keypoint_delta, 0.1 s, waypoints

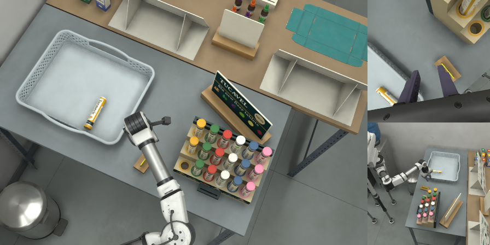R -19 1446 528, 18 96 22, 49 11 -86, 35. Base. Camera 2494, 7 93 37, 100 -7 0

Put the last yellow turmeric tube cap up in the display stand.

R492503506499502496508498502 B500500500
